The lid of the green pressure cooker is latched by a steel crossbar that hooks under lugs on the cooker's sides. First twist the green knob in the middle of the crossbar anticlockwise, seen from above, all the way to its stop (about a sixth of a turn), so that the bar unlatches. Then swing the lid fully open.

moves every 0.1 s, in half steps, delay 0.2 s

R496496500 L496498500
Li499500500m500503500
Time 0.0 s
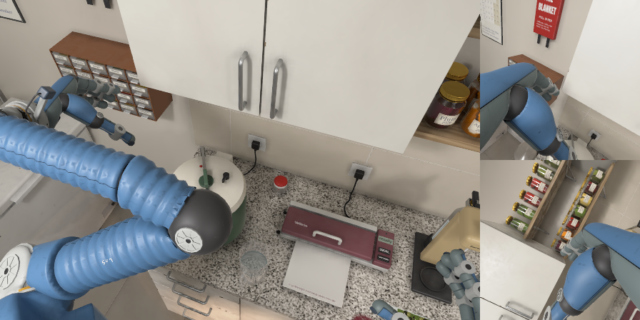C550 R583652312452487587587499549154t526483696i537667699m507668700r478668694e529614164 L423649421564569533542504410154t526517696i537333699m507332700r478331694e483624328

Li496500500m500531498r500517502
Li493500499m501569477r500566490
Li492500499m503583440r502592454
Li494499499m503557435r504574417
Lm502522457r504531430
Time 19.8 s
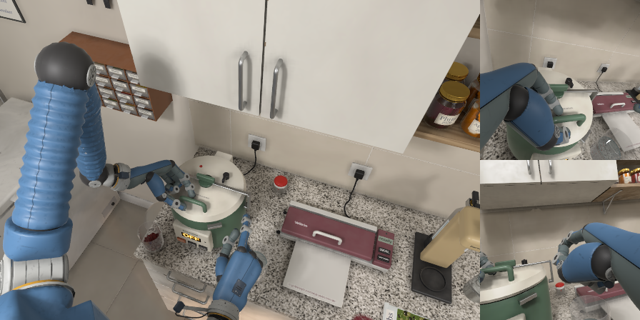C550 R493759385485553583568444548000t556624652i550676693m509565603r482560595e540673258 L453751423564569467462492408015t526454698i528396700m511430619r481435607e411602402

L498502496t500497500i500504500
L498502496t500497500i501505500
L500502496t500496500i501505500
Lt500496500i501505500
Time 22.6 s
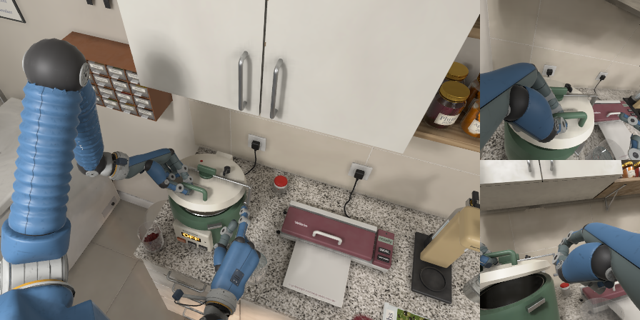C550 R491757393482552584571448548000t556624652i550676693m509565603r482560595e538673260 L455738428567567468464491407000t527435696i530414700m511428601r481431590e412595392

R466496557504502507500 L518408556496500493500e544494463
R463490565504502507500e470544539 L519414557496498493500e529502481
R460488573504502507500e472560534 L518422556496498491500e503498492
R458484574e476570528 L514438547496496493500t502475490e492502502
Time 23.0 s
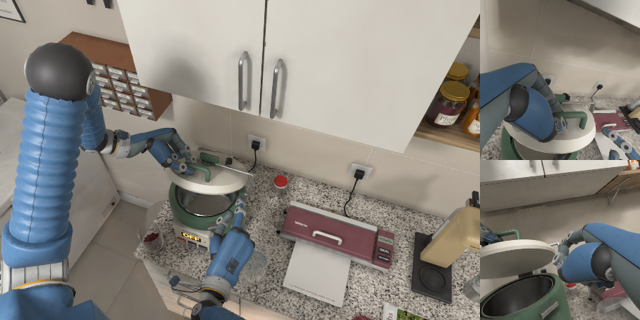C550 R486757403480549585573450546000t556624652i550676693m509565603r482560595e534678266 L459722438569564466465489407000t528434696i530414700m511427601r481431590e420590380

R461480570504500503500e475572526 L508454534498496492500
R470480557e476556523 L503466521501496493500
R479482539 L500474513
R486486522503500501500 L498480505504498494500
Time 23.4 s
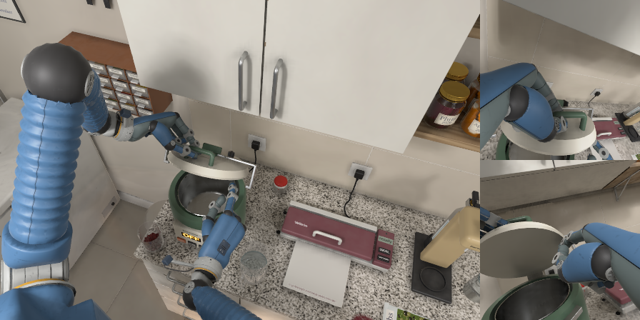C550 R479755417479548585575452546000t556624652i550676693m509565603r482560595e530687271 L462714446571560464465485407000t529433695i530413700m511427601r481431590e420588377

R491490509 L496484502
hold
hold
hold
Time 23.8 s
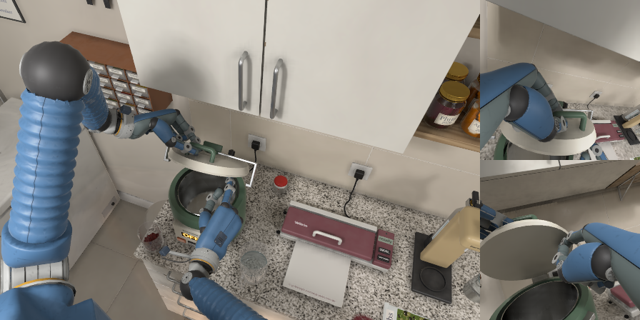C550 R477753421479548585575452545000t556624652i550676693m509565603r482560595e527690273 L463713447572559464465485407000t529433695i530412700m511427601r481431590e419588378

hold
hold
R497496495 Lt500477491
R496496493
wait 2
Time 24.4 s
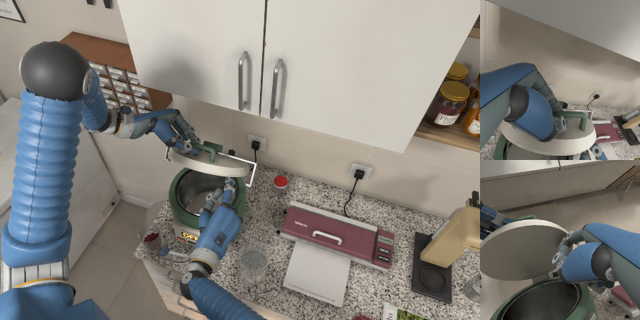C550 R477753421479547586575452545000t556624652i550676693m509565603r482560595e527690273 L463713447572559464466486407000t529433695i530412700m511427601r481431590e419588378

hold
R497492499499502503500 L496492497t500483493i505527489
R497488499 L496488497t500494498i502509497
R496488500499502503500 L494480501t500501500i500499500
L487468506t500502500i500499500
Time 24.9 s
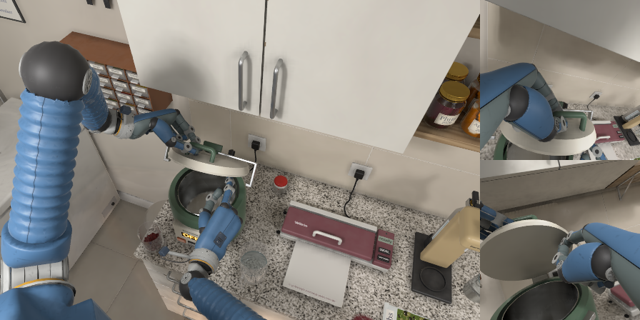C550 R477753421479547586576453545000t556624652i550676693m509565603r482560595e527690273 L463713447572559464466486407000t529433695i530412700m511427601r481431590e419588378

L473452513501500497500t500504500i500499499e502502499
L456440515t501503500i500500499e525510497
R497494495499500503500 L431452505503498505500t500513500i499494497m500503506r500503507e530508492
R499490494495498504500 L411476490504496513500t499519501i498487498m500501506r500502508e519504493
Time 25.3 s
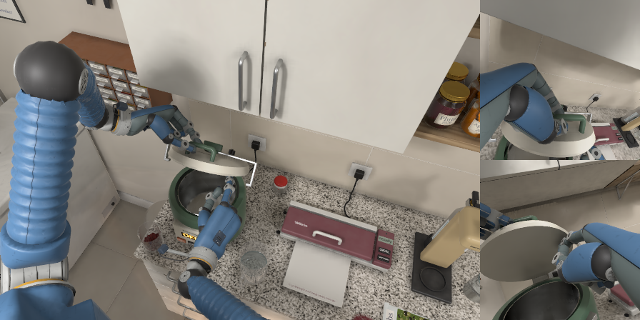C550 R476752422479548585576454545000t556624652i550676693m509565603r482560595e527690274 L461708449573558465466487407000t528440697i529402702m511427601r481431590e418587377

R502480499493498504500 L396496478504494518500t499515502i499489500m500501511r500502509e506498490
R506468504488494503500i501503499 L387504473506494522500t499506501m500500506r500501509e504496489
R514446520486492503500i502505498 L387508469506494526500r500501507e511498486
R526424534484488503500i503507498 L394512465503494530500m500500504r500501505e519500484
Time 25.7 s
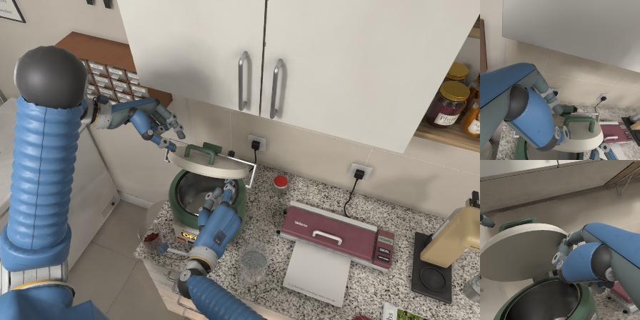C550 R476751421477549584577457546000t556624652i549672695m509565603r482560595e527689273 L445703448570565469470487405019t527457698i528393700m511430611r481434600e422586372

R535410554486484503500i504508497 L414516466500496527500e526506489
R544406567488482503500i504509497 L436520474498496523500t500501500m500500504r500500501e530510497
R548412579493480504500i504509496 L457522481498498519500m499500504e529514506
R550424584497482504500i504509496 L471520485499500516500
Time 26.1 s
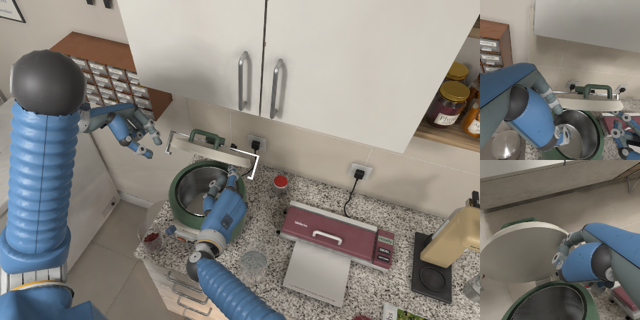C550 R480741427471556578575463555000t556624652i549672695m509565603r482560595e528677272 L428706443561575474477486404019t527457698i528393700m511430616r482436606e423584367

R549440583501482502500 L479516488500500513500
R547454577505486502500i503506497 L484510490499500512500m500500501
R542466567510488502500i502505498 L489506492
R534478557510492502500 L494502492
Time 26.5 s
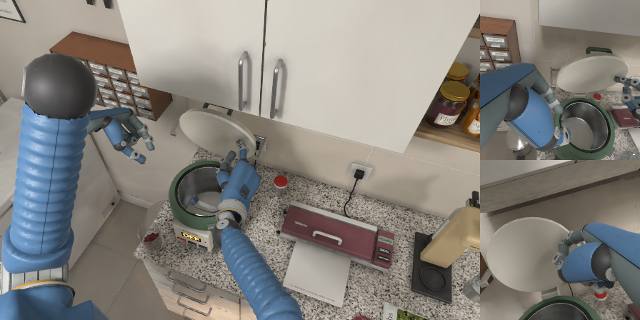C550 R488730442459557571569468565000t556624652i551677693m509565603r482560595e526668274 L422710442554580475479484404020t527457698i528393700m510430619r481435606e427585365

R529488541510494502500i500502499 L496502493499502503500
R519492531i499501500
R512496514507500501500i499500500
Ri499501500
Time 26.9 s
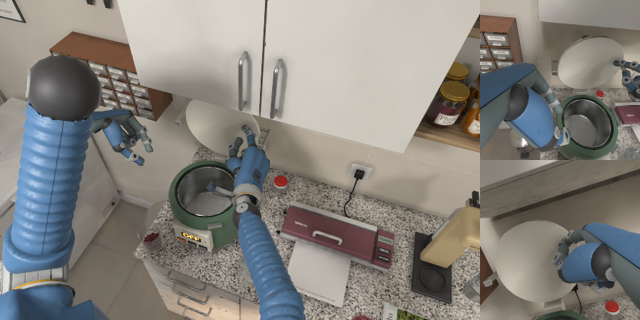C550 R492727452453555569564467569000t556624652i552680691m509565603r482560595e522674278 L421711441552581474480483404020t527457698i528393700m511430619r481435606e428586365

R503500501503502501500
R500498500
hold
Ri500506497
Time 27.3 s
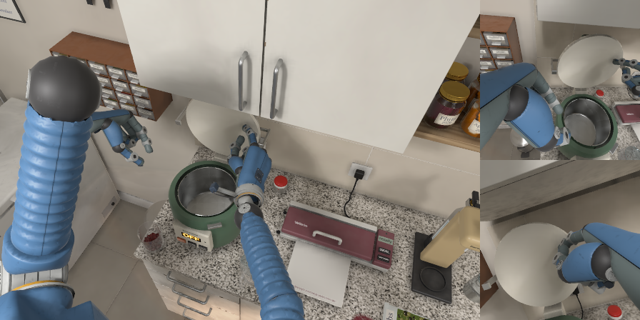C550 R494726454453552571564465568000t556624652i551673694m509565603r482560595e522679278 L421711440552581474479482404020t527457698i528393700m511430619r481435606e429586365

R500498496i500507497
R492498479
R482498455i500507497
R471498427i499505498
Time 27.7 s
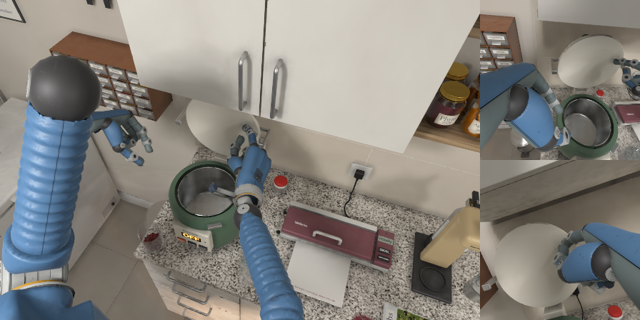C550 R493726454454552572565465568000t556624652i550674693m509565603r482560595e522680278 L421711441552581474479482404020t527457698i528393700m511430619r481435606e429586365

R459498407i500498501
R453498399i500496502
R450496398497498499500i500496502
R449498400i500498501e533482457
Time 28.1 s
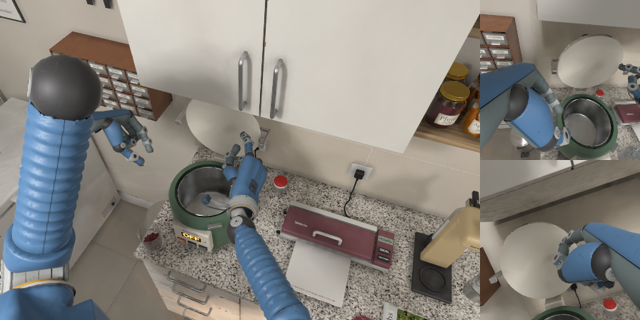C550 R489726442455552573566465566000t556624652i550679692m509565603r482560595e529676272 L422711441552581473479482404020t527457698i528393700m511430619r481435606e429586365

R451498404e531488458
R457498416i500499500e526492463
R467496434498494501500e518492473
R480498459
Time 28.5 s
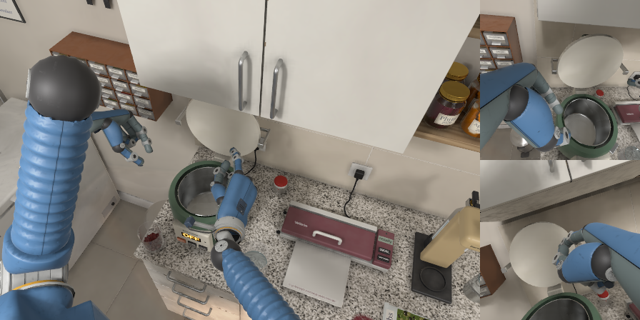C550 R482726427456552573567464565000t556624652i550676693m509565603r482560595e536673262 L421711441552581473479482404020t527457698i528393700m511430619r481435606e428586365

hold
hold
hold
R498496496
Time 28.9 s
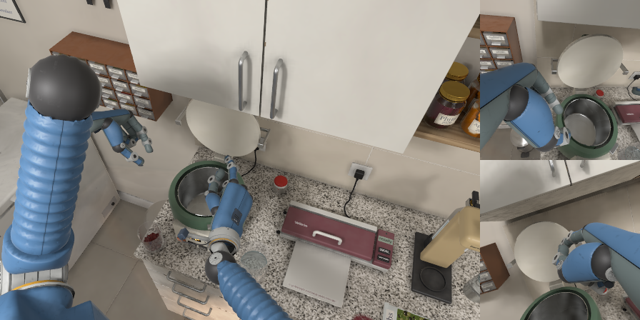C550 R478726418455553572566465566000t556624652i550675693m509565603r482560595e539671258 L421711441552581474479482404020t527457698i528393700m511430619r481435606e429586366

hold
hold
hold
hold
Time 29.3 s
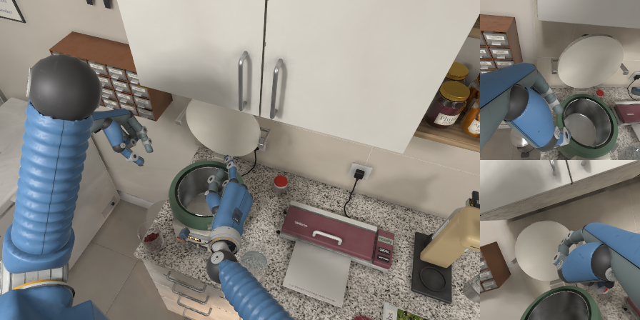C550 R478726418454553572565465567000t556624652i550675693m509565603r482560595e539671258 L421711441552581474479482404020t527457698i528393700m511430619r481435606e429586366

hold
hold
hold
hold
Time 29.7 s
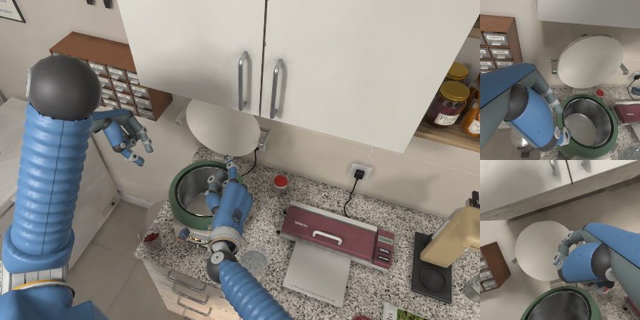C550 R478726418454553571565465567000t556624652i550675693m509565603r482560595e539671258 L421711441552581474479482404020t527457698i528393700m511430619r481435606e429586365

hold
hold
hold
hold
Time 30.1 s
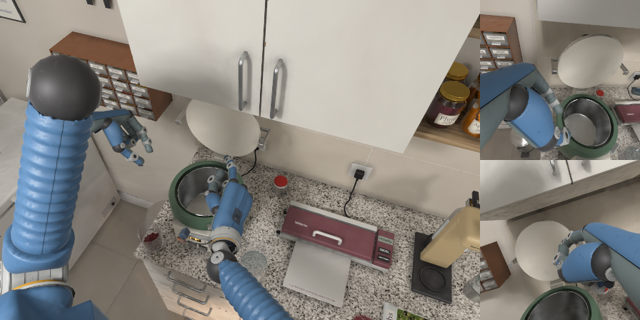C550 R478726418454553571565465567000t556624652i550675693m509565603r482560595e539671258 L421711441552581474479482404020t527457698i528393700m511430619r481435606e429586365

done
